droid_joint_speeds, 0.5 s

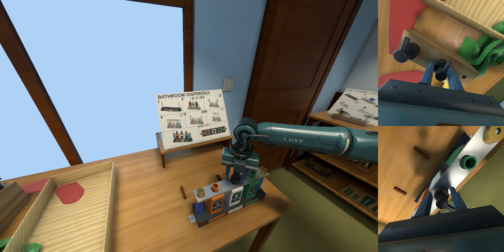R joints 97 51 -99 111 -87 86 84, 430 -215 154, 0 -1 -100, -42 -91 1, 44. L joints 96 70 -105 45 -81 84 92, 435 663 136, 1 -1 -100, -88 -47 -1, 32. Torso joints 387. Base. Camera 120 -10 544, 88 -9 -46, -11 -99 0

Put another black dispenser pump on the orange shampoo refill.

[0.17, 0.07, 0.14, -0.13, 0.18, 0.24, -0.18, 0.60, 0.39, -0.04, 0.09, -0.03, -0.23, 0.42, 0.01, 1.00, 0.000, 0.000, 0.000, 0.000]
